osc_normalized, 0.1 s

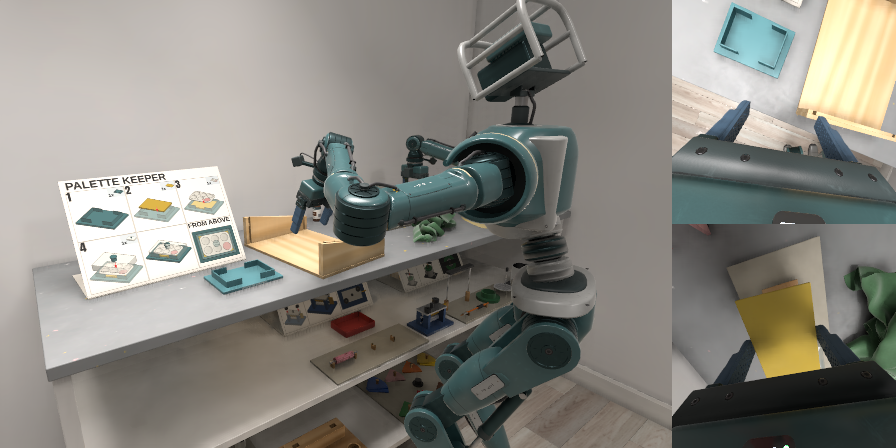R 459 -525 94, -2 -1 -100, -90 44 1, 86. L 449 257 166, 41 -9 -91, -21 -98 0, 90. Base. Camera -103 1093 447, 48 -83 -27, -87 -50 0

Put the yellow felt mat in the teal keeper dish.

[0.043, 0.131, 0.054, 0.001, 0.000, 0.028, -0.45, 0.000, 0.000, 0.000, 0.000, 0.000, 0.000, -0.64, 0.000, 0.000, 0.000]
